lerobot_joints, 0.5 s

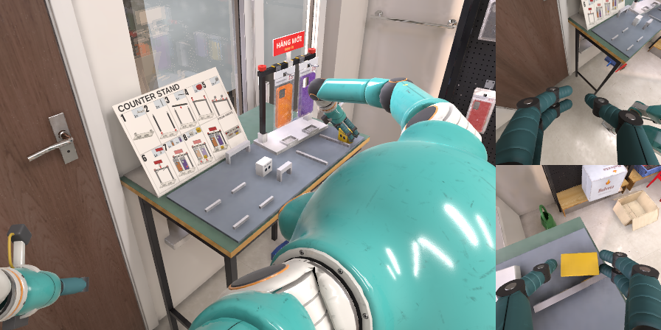R joints 57 72 -55 52 56 -86 -161, 438 -707 46, -22 -53 -82, -92 39 0, 63, tips 0 -41 146, 12 39 147, -12 39 147. L joints 61 127 -61 131 -40 31 -134, 383 334 245, 48 -47 -74, -70 -71 0, 18, tips 0 18 145, 12 -17 147, -12 -16 147. Torso joints 468. Base. Camera -94 421 713, 56 -62 -55, -76 -65 -3
{"right_j1.pos": 57.4, "right_j2.pos": 72.1, "right_j3.pos": -54.5, "right_j4.pos": 51.8, "right_j5.pos": 56.2, "right_j6.pos": -85.6, "right_j7.pos": -161.0, "right_grip.pos": 50, "right_thumb_x.pos": 0.0, "right_thumb_y.pos": -40.7, "right_thumb_z.pos": 145.6, "right_index_x.pos": 11.5, "right_index_y.pos": 38.8, "right_index_z.pos": 146.7, "right_middle_x.pos": -11.5, "right_middle_y.pos": 39.1, "right_middle_z.pos": 146.7, "left_j1.pos": 60.8, "left_j2.pos": 127.0, "left_j3.pos": -60.8, "left_j4.pos": 130.6, "left_j5.pos": -40.0, "left_j6.pos": 30.9, "left_j7.pos": -134.0, "left_grip.pos": 14, "left_thumb_x.pos": 0.0, "left_thumb_y.pos": 18.1, "left_thumb_z.pos": 145.0, "left_index_x.pos": 11.5, "left_index_y.pos": -16.8, "left_index_z.pos": 146.6, "left_middle_x.pos": -11.5, "left_middle_y.pos": -16.5, "left_middle_z.pos": 146.9, "t1.pos": 467.7, "forward.pos": 0.0, "left.pos": 0.0, "turn_left.pos": 0.0}

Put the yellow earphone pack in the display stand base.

{"right_j1.pos": 57.4, "right_j2.pos": 72.1, "right_j3.pos": -54.5, "right_j4.pos": 51.9, "right_j5.pos": 56.2, "right_j6.pos": -85.7, "right_j7.pos": -160.9, "right_grip.pos": 25, "right_thumb_x.pos": 0.0, "right_thumb_y.pos": -25.8, "right_thumb_z.pos": 143.8, "right_index_x.pos": 11.5, "right_index_y.pos": 26.4, "right_index_z.pos": 146.0, "right_middle_x.pos": -11.5, "right_middle_y.pos": 26.6, "right_middle_z.pos": 146.0, "left_j1.pos": 60.8, "left_j2.pos": 127.0, "left_j3.pos": -60.8, "left_j4.pos": 130.5, "left_j5.pos": -40.0, "left_j6.pos": 30.9, "left_j7.pos": -134.0, "left_grip.pos": 14, "left_thumb_x.pos": 0.0, "left_thumb_y.pos": 17.9, "left_thumb_z.pos": 145.1, "left_index_x.pos": 11.5, "left_index_y.pos": -16.2, "left_index_z.pos": 146.5, "left_middle_x.pos": -11.5, "left_middle_y.pos": -16.6, "left_middle_z.pos": 146.9, "t1.pos": 467.7, "forward.pos": 0.0, "left.pos": -0.2, "turn_left.pos": 0.0}
